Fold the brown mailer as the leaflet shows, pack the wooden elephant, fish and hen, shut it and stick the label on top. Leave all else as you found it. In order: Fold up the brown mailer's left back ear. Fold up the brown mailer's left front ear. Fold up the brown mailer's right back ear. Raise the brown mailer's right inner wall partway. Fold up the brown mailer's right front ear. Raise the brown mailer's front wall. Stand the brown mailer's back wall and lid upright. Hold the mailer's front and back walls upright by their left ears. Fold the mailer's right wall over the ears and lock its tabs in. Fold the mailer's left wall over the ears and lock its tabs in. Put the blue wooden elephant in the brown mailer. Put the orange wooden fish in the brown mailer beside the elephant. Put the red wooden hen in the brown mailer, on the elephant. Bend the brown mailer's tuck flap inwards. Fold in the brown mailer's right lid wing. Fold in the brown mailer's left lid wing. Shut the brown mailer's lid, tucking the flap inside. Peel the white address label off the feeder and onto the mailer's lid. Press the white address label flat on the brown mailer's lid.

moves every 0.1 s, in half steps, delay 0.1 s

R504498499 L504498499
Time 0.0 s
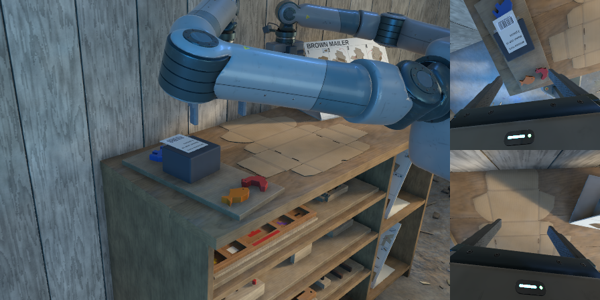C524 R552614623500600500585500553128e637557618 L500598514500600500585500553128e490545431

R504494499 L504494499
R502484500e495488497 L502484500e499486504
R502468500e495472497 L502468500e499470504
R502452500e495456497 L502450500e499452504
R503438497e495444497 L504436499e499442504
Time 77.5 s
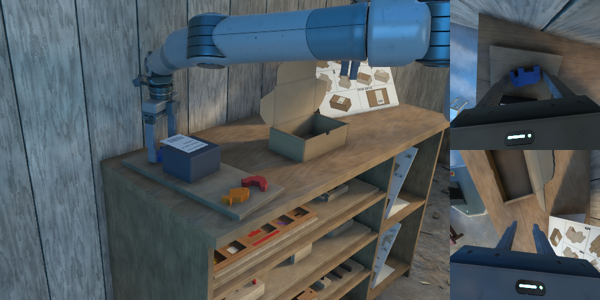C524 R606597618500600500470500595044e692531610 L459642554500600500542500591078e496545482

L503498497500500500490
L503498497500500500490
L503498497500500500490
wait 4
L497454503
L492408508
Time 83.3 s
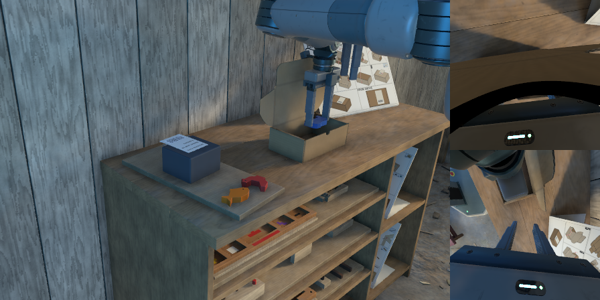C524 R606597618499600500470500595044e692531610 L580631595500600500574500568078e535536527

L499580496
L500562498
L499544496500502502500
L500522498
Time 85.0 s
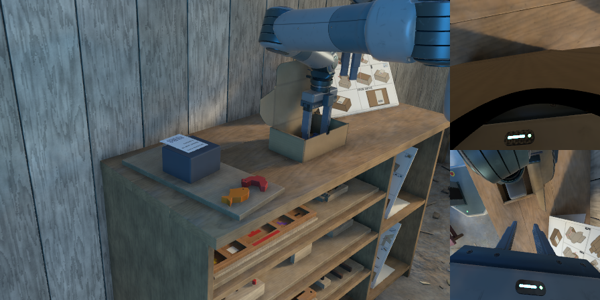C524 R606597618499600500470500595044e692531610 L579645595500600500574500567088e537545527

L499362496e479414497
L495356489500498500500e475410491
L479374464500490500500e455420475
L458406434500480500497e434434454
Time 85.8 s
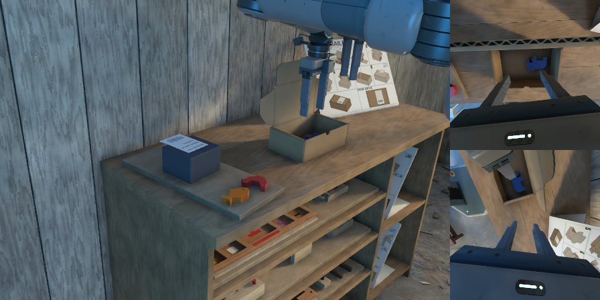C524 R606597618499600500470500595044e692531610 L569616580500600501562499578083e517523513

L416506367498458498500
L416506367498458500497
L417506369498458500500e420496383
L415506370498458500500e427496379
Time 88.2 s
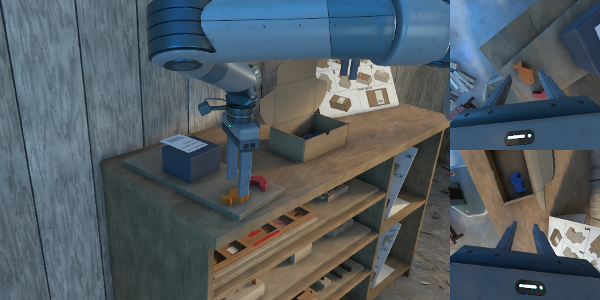C524 R606597617500600500470500595044e691531610 L512635494500600500469500595074e486530422

L502498502
R504500501 L505498503
hold
hold
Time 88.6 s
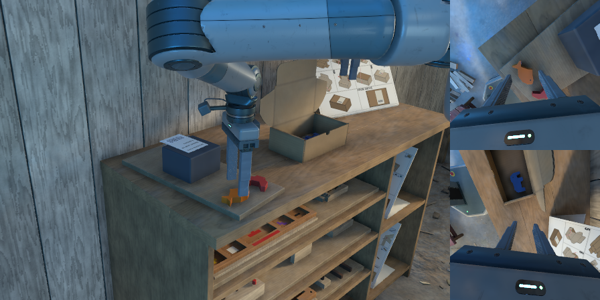C524 R606597618500600500470500595044e691531610 L512635495500600500470500595074e486530423

hold
hold
L504506501500500500489
L504516501500500500487
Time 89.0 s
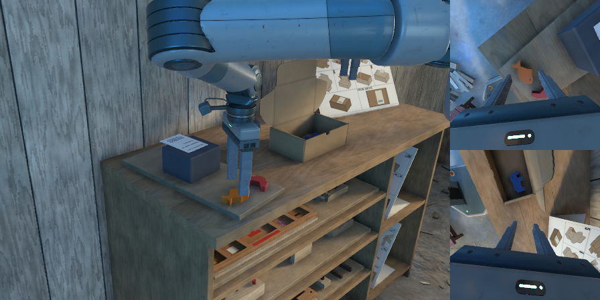C524 R606597618500600500470500595044e692531610 L512636495500600500469500595064e486531423

L504530501
L504542501
L504534501
L502520500
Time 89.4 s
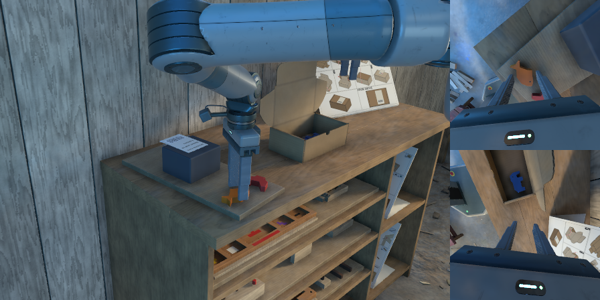C524 R606597618500600500470500595044e692531610 L513640496500600500469500595061e486532425

hold
hold
hold
L502498500500500500460
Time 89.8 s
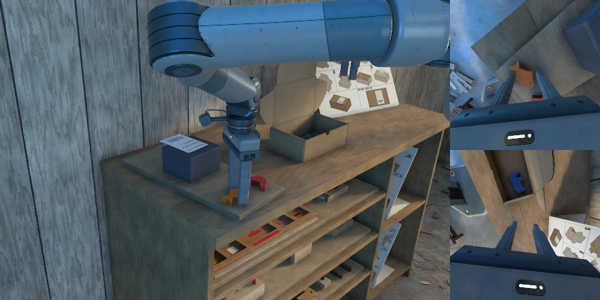C524 R606597618500600500470500595044e692531610 L513642496500600500470500595061e486534426

L502498500500500500460
L502498500500500500460
L502498500502500500490
L502498500502500500490
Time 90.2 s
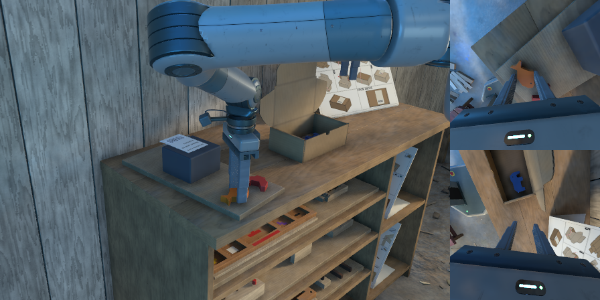C524 R606597618500600500470500595044e692531610 L513642496500600500470500595047e486534426

L502498500500500500490
hold
hold
hold
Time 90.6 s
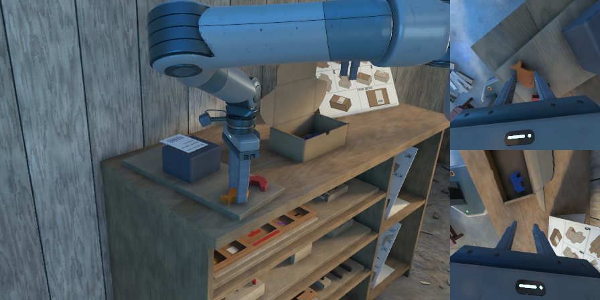C524 R606597618500600500470500595044e692531610 L513642496500600500469500595047e486534426

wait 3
L503498497
hold
L503498495
hold
hold
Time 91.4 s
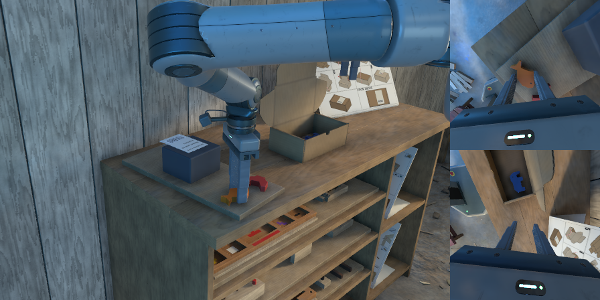C524 R606597618500600500470500595044e692531610 L513642495500600500469500595047e486534426

hold
L502454500
L504410499
L505374505
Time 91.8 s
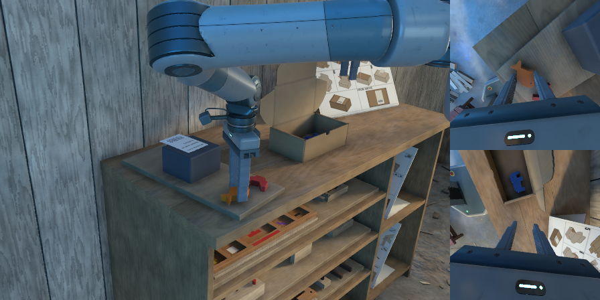C524 R606597618500600500470500595044e692531610 L513639495500600500469500595047e486533425

Re496502501 L513368511500504500500e501448487
L530390540500516500500e496448536
L549422571498530500500
L563456598498540500500
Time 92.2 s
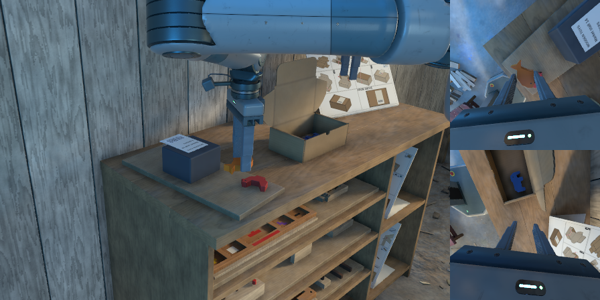C524 R606597618500600500470500595044e692531610 L515620499500600501474499596047e486526422

L573480613500544500500
L578492618500546500500e507488658
L580498617502548500500e518488660
L580498617502548500500
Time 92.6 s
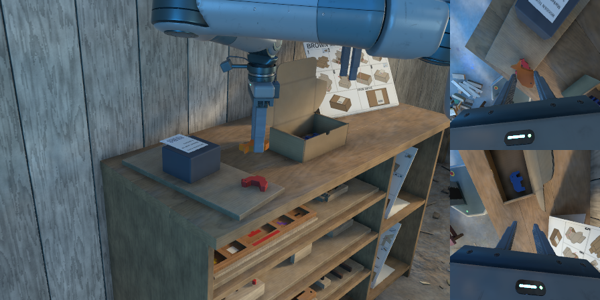C524 R606597618500600500470500595044e692531610 L526617517500600500498500600047e485522444

L580498617502548500500
L579500620502546500500
L579502620502546500500
L579502620502546500500e556504639
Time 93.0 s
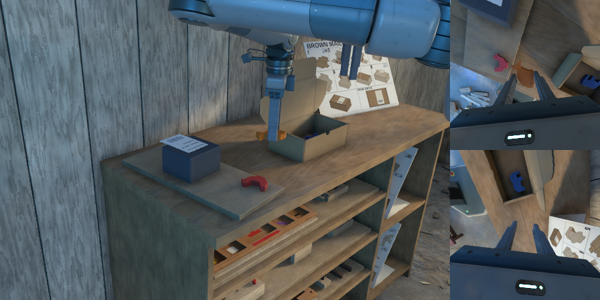C524 R606597618500600500470500595044e692531610 L540617538500600500527500596047e492521474

L579500620502548502500
L581498619502548502500
L580500617502548502500
L578500618500546500500
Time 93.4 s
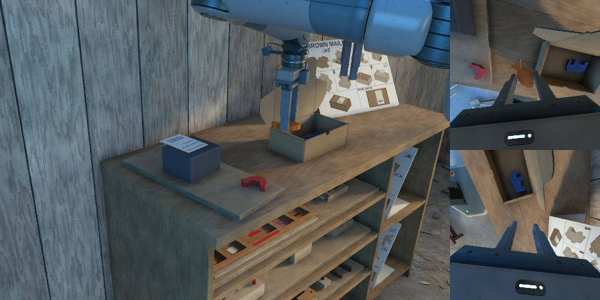C524 R606597618500600500470500595044e692531610 L551617555500600500549500587047e499521490

L576504616502546500500e583520610
L568520610502542500500e582528600
L557534596502536500500e574536584
L537532565502524500500e552534556
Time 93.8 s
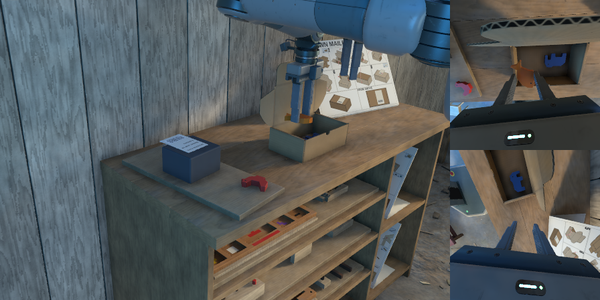C524 R606597618499600500470500595044e692531610 L564620576500600499570501571047e515526511

L518520535e527522529
Le510510508
hold
hold
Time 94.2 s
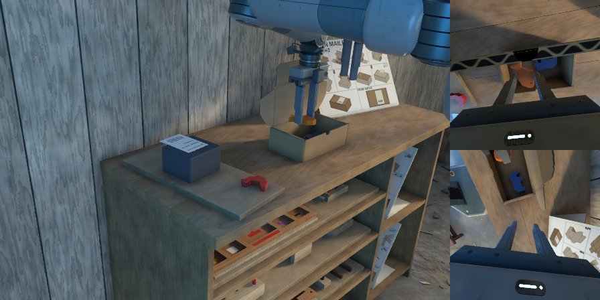C524 R606597618499600500470500595044e692531610 L566623580500600500574500567047e519528515

hold
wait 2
R499496496 L499498496
R499496494 L497498495
hold
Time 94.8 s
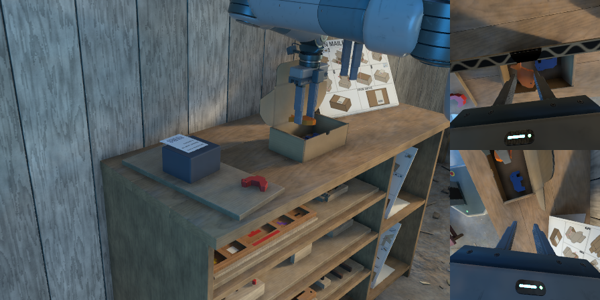C524 R606597618499600500470500595044e692531610 L566623580500600500574500567047e519528515

hold
hold
hold
L500524498
L500552498
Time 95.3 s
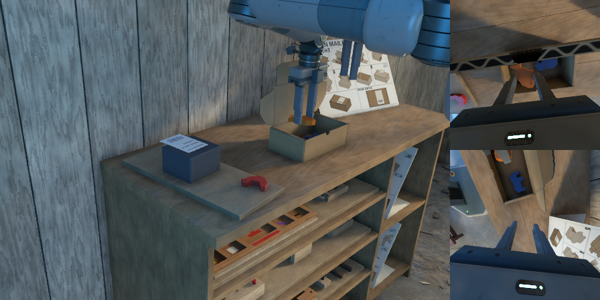C524 R606597618499600500470500595044e692531610 L566623580500600500574500567047e518528514

L500574498
L500580498
L500582498e514552509
L500580498
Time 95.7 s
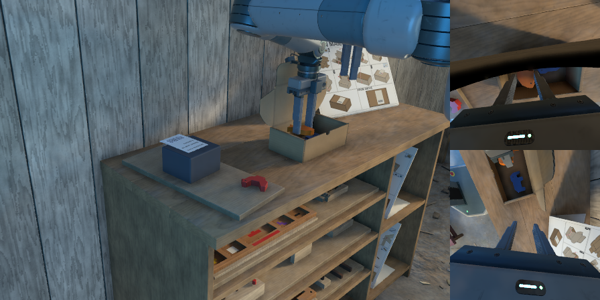C524 R606597618499600500470500595044e692531610 L565634580500600500574500567047e520536515

L500564498
L500544498
L500522498
L500510498502500500510
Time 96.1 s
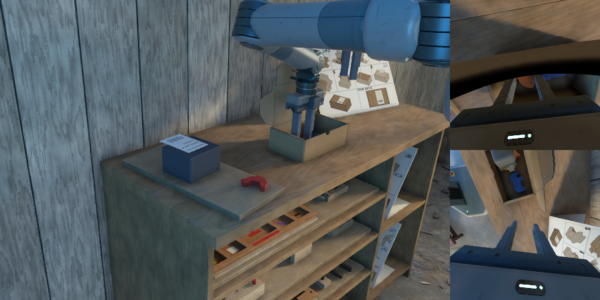C524 R606597618499600500470500595044e692531610 L565644580500600500574500567047e521542516

hold
hold
hold
hold
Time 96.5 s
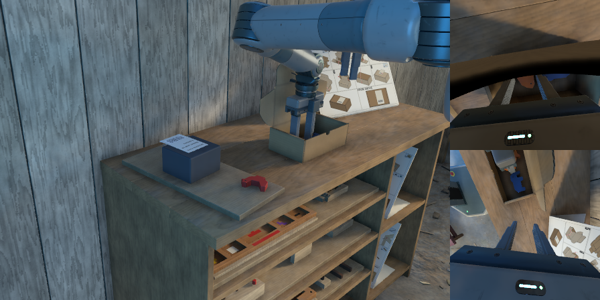C524 R606597618499600500470500595044e692531610 L565646580500600500574500567057e521542516

hold
L501452496
L501406496
L499370496e484420493
L497362488498502500504e481414488
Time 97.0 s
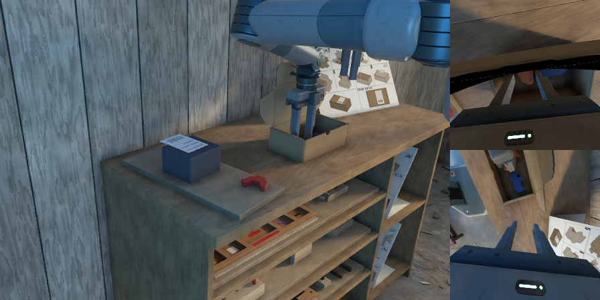C524 R606597618499600500470500595044e692531610 L565637580500600501574499567057e520539515

L480376466498508500500e469418470
L463402437498514500506
L444440408500522500500
L433472388500528500506
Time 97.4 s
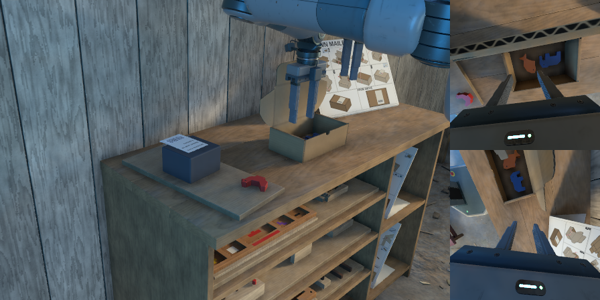C524 R606597618499600500470500595044e692531610 L561618573500600501578500562067e512523507

L427494377498530500500
L426504375498530500505e426494390
L426508373498530500500e431496385
L426510373498532500506e436498379
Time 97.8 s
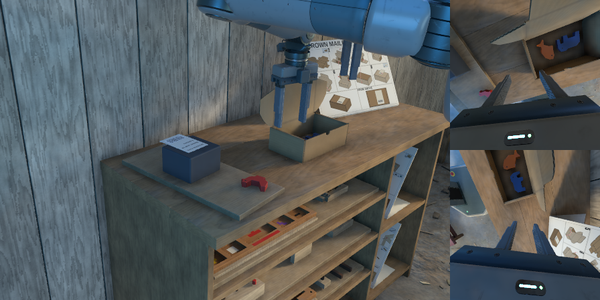C524 R606597618499600500470500595044e692531610 L549617553500600501588500548078e499522490

L426510373498532500500e440500374
L426510373498532500505e448502372
L426508375498530500500e453502365
L426510373498530500506e460506359
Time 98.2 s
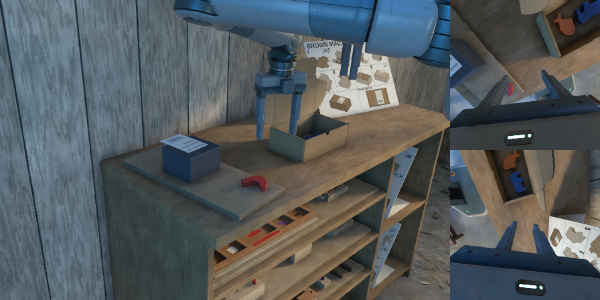C524 R606597618499600500470500595044e692531610 L538619536500600501594500534089e492522474

L429518377498530500500e468512362
L433536384498530500500e477518372
Re492504500 L452570415498522500500e488536419
L470594447e494548466
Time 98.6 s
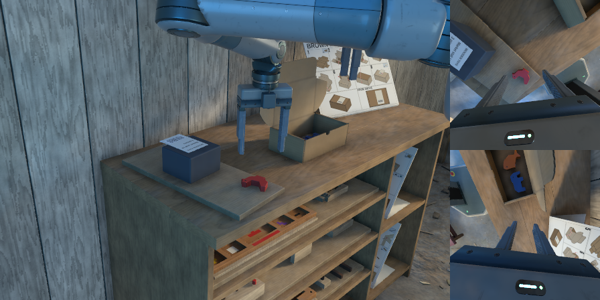C524 R606597617499600500470500595044e692531610 L526623517500600501598500518095e486523451

L488582474
hold
hold
hold
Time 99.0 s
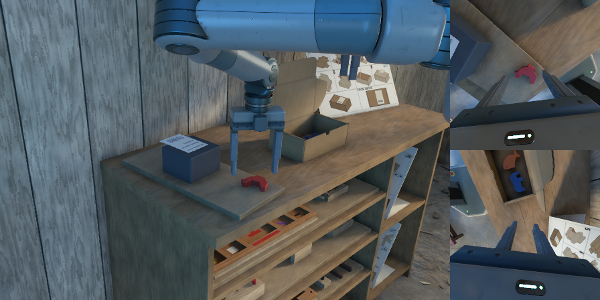C524 R606597618500600500470500595044e692531610 L524635513500600500599500514095e485529446

hold
hold
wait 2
L502498502
R504498499
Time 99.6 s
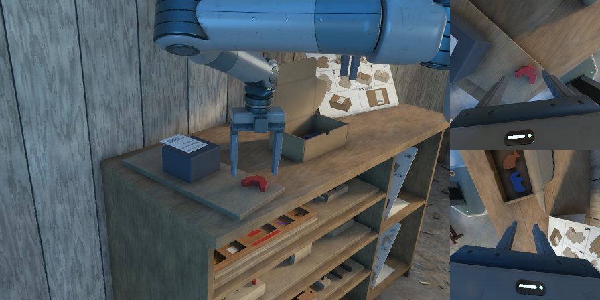C524 R606597618500600500470500595044e692531610 L524635512500600500599500514095e485530446

L502498502
hold
R502500500
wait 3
L504506499500504500490
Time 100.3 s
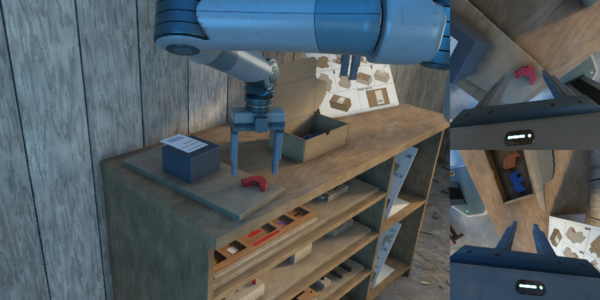C524 R606597618500600500470500595044e692531610 L524635513500600500599500514095e485530447

L504514499500506500488
L504532499
L502542498
L502536498
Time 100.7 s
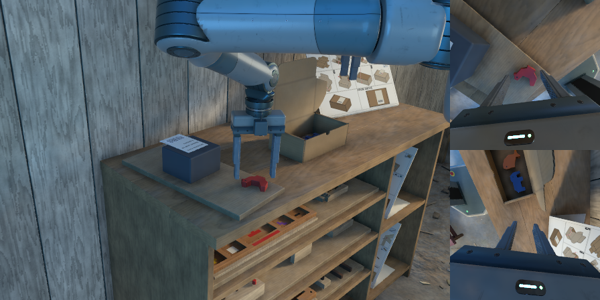C524 R606597618500600500470500595044e692531610 L524638513500600500599500512083e485531448

hold
hold
hold
hold
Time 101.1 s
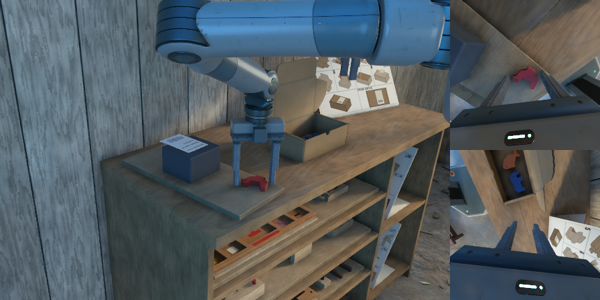C524 R606597618500600500470500595044e692531610 L524642513500600500599500512083e486534449

L502498500502500500460
L502498500502500500460
L502498500500500500460
L502498500500500500490
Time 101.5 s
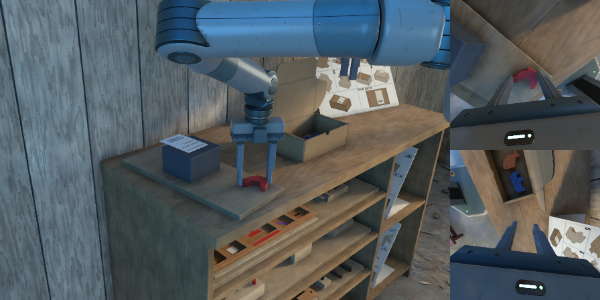C524 R606597618500600500470500595044e692531610 L524642513500600500599500512065e486534448

L502498500500500500490
L502498498500500500490
L502498498
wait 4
L502454500
L502410500
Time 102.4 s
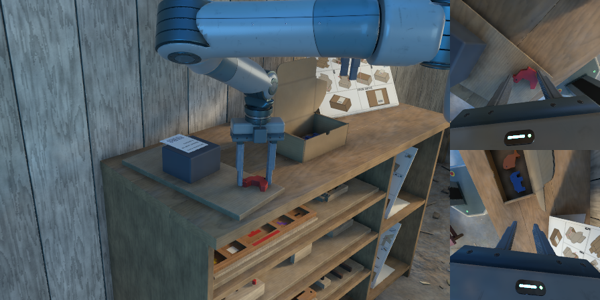C524 R606597618500600500470500595044e692531610 L524642513500600500599500512065e486534448

L505376503e498432480
L510370508e500428492
L528390535498492500500
L548422565498486500500
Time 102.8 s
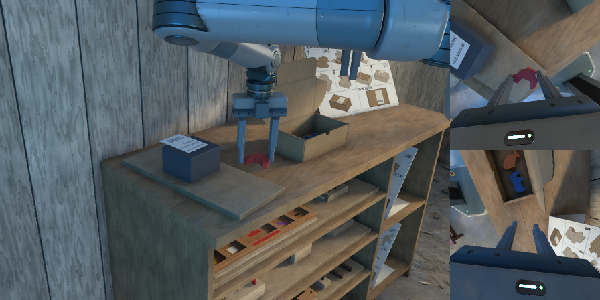C524 R606597618500600500470500595044e692531610 L525624514500600501599500512065e485525445

L566456592498480500500
L573478606500476500500e529488637
L579492611500474500500e536496641
L581496613502474500500e544500640
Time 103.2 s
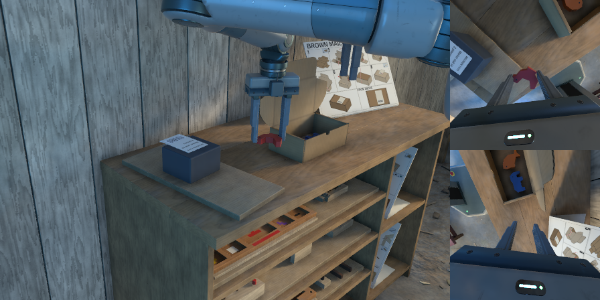C524 R606597618500600500470500595044e692531610 L534617528500600500597500523065e488520460

L583498612502474500500e549506634
R502496498 L582500615502474500500e557508633
L582502615502474500500e561510625
L582502615502476500500e569510622
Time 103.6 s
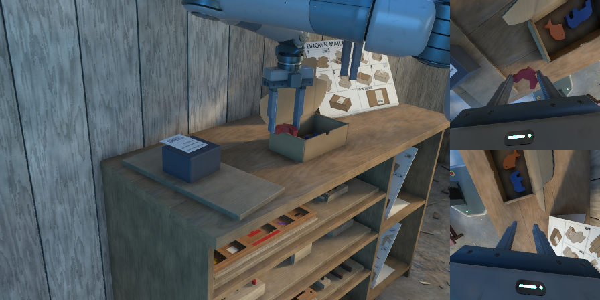C524 R606597618499600500470500595044e692531610 L547617546500600499593500537065e495520482

L582500615502476500500
L581500613502476500500
L581500613502474500500
L581500613502474500500
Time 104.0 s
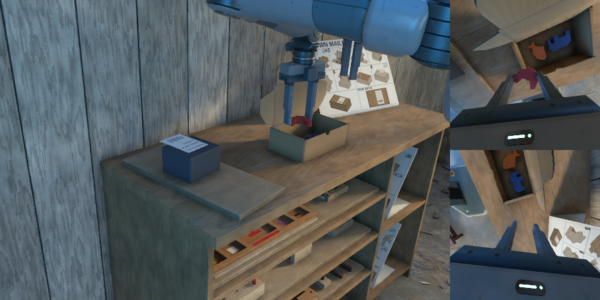C524 R606597618499600500470500595044e692531610 L561617567500600499586500551065e510522505

L579500613502474500500e592520596
L577502612502476500500e597518591
L569520603502478502500
L557536589502480502500
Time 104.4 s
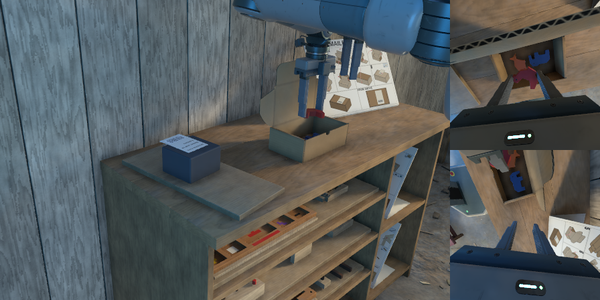C524 R606597618499600500470500595044e692531610 L572618584500600499579500561065e521524517

L537532561
L517520531
hold
hold
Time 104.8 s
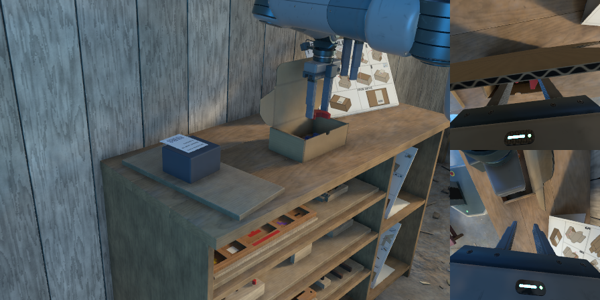C524 R607597618499600500470500595044e692531610 L578622594500600499574501567065e533529526

L500500498502500500500
hold
hold
hold
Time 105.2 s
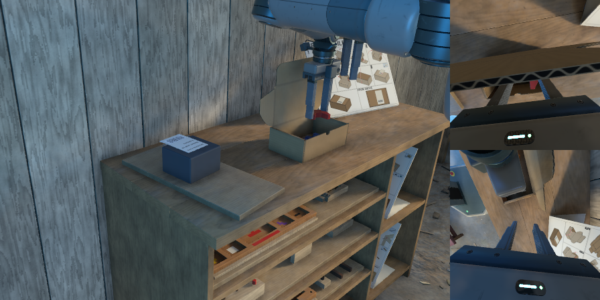C524 R606597618499600500470500595044e692531610 L578623594500600500574500567065e533530526

hold
R499496494 L497496495
L496496493
hold
hold
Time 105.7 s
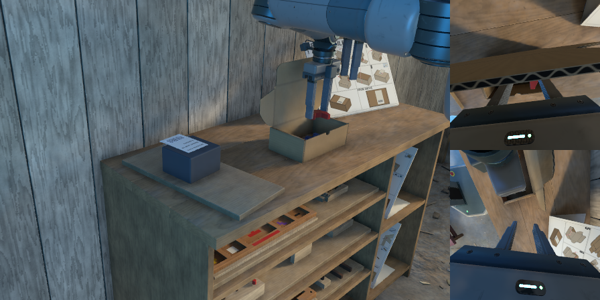C524 R606597618499600500470500595044e692531610 L578623594500600500574500567065e532530526

hold
R499498496
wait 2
L500532498
L500564498
L502592498
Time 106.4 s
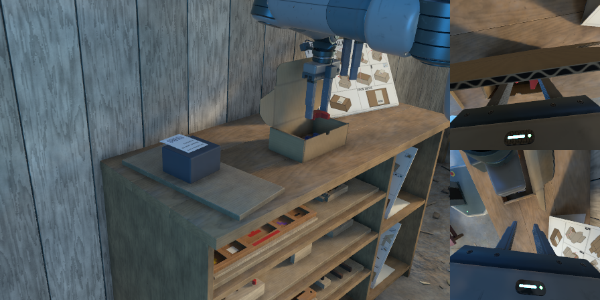C524 R606597618499600500470500595044e692531610 L578623593500600500574500567065e532530526

L500594500e520562508
L502576498
L500550498
hold
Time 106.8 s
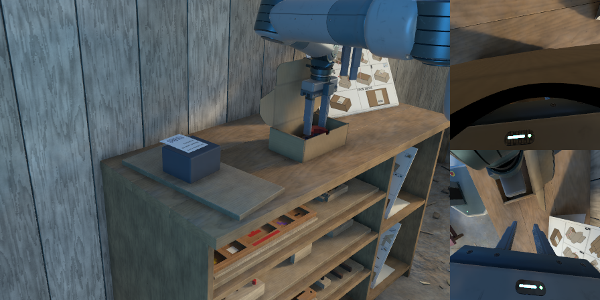C524 R606597618499600500470500595044e692531610 L578638594500600500574500567065e535539527

L500510498500498500510
hold
hold
hold
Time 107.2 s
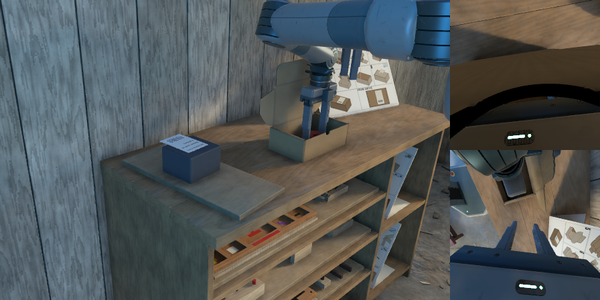C524 R606597618499600500470500595044e692531610 L578641594500600500574500567075e536542527

hold
hold
L499454496
L499410494502502500490
L491376486506512499500e461422480
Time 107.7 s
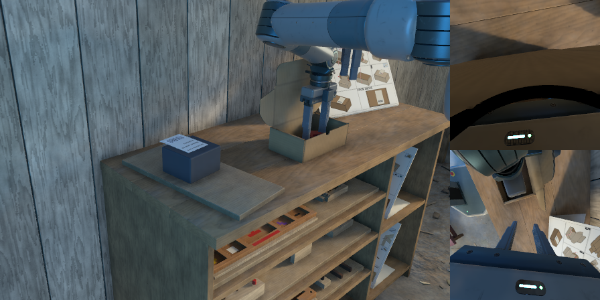C524 R606597618499600500470500595044e692531610 L578640594500600500574500567075e535541527

Re492504500 L483370471512524499480e443412464
R499496496 L472372457518536500500e423410442
L463378447524548499495e411418424
L454386441530560497500
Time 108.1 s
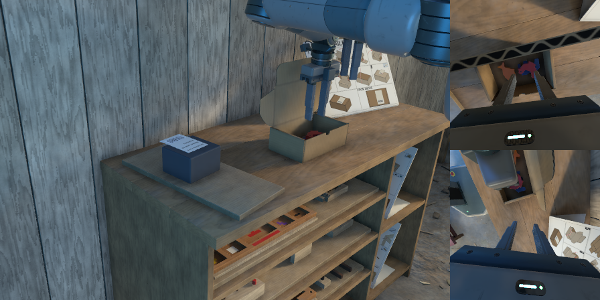C524 R606597618499600500470500595044e692531610 L576621591500600506580496559049e527527522

L448390442534570498500
L440394446538580497500
R498498498502498500500 L437398449543584498500
R482494504502488500500 L435400449543586498500
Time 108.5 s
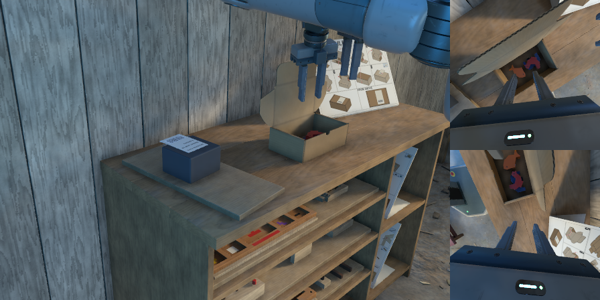C524 R606597618499600500470500595044e692531610 L568603582506597523596488525044e510517504

R467490510502476500500 L436402451545586498500e413500341
R454486515500468500500 L436402453545586498500e429508350
R450486515500464500500 L435406459545584498500e442530361
R448486516500464500500 L431412487541580499500e458556397
